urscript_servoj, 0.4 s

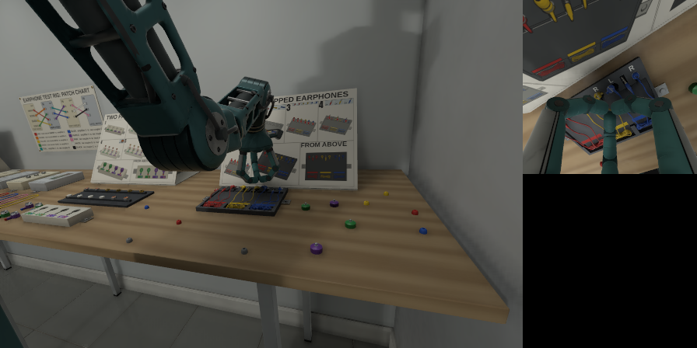R joints -57 24 84 19 -73 152, 316 434 40, 0 1 -100, -7 -100 -1, 6, tips 0 -11 136, 10 6 137, -10 6 137. Torso joints 685. Base. Camera 195 -172 255, 20 93 -30, 97 -24 -10
servoj([-1.0022, 0.4173, 1.4732, 0.3299, -1.2664, 2.6492])
rq_move(245)
set_thumb([0.000, -0.011, 0.136])
set_index([0.010, 0.006, 0.137])
set_middle([-0.010, 0.006, 0.137])
set_torso([0.685])
set_base([0.000, 0.000, 0.0000])

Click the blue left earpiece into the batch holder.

servoj([-0.9515, 0.4860, 1.2687, 0.4821, -1.2390, 2.3559])
rq_move(222)
set_thumb([0.000, -0.017, 0.136])
set_index([0.015, 0.008, 0.136])
set_middle([-0.016, 0.009, 0.137])
set_base([0.000, 0.000, 0.0004])
